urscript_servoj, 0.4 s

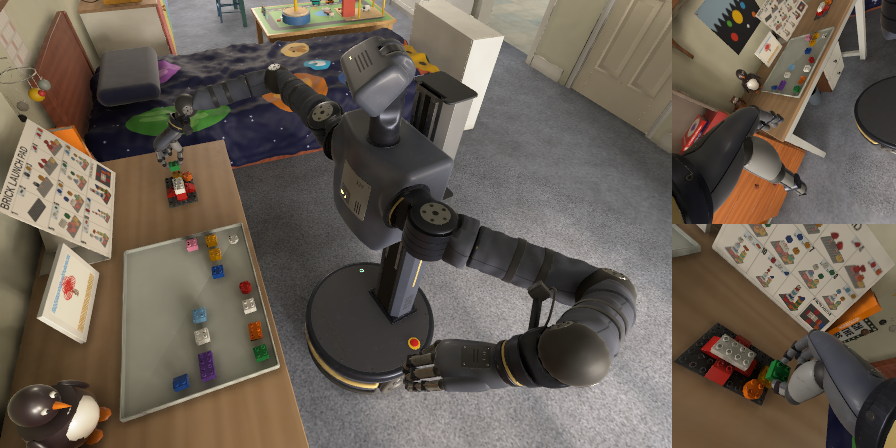R joints 65 90 -74 83 93 -44 -3, 497 -606 76, 0 1 -100, 100 -9 0, 15, tips 15 26 124, 16 65 125, 6 45 63, -10 42 56, -22 42 51. L joints 91 126 -60 115 132 -92 -44, 222 470 284, 0 0 -100, -71 70 0, 96, tips 15 12 123, 21 -106 124, 4 -106 125, -13 -107 122, -28 -104 102. Torso joints 542. Base. Camera 499 571 902, -33 -58 -74, -88 48 2
servoj([1.1351, 1.5669, -1.2903, 1.4445, 1.6231, -0.7747, -0.0487]) # right
rq_move(216) # right
set_thumb([0.015, 0.026, 0.124]) # right
set_index([0.016, 0.065, 0.125]) # right
set_middle([0.006, 0.045, 0.063]) # right
set_ring([-0.010, 0.042, 0.056]) # right
set_little([-0.022, 0.042, 0.051]) # right
servoj([1.5891, 2.1949, -1.0448, 2.0153, 2.3096, -1.6141, -0.7668]) # left
rq_move(0) # left
set_thumb([0.015, 0.012, 0.123]) # left
set_index([0.021, -0.106, 0.124]) # left
set_middle([0.004, -0.106, 0.125]) # left
set_ring([-0.013, -0.107, 0.122]) # left
set_little([-0.028, -0.104, 0.102]) # left
set_torso([0.542])
set_base([0.000, 0.000, 0.0000])

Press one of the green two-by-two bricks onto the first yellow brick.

servoj([1.1310, 1.5648, -1.2923, 1.4363, 1.6206, -0.7695, -0.0563]) # right
rq_move(254) # right
set_thumb([0.020, 0.061, 0.110]) # right
set_index([0.021, 0.031, 0.109]) # right
set_little([-0.021, 0.042, 0.051]) # right
set_base([0.000, 0.000, -0.0001])
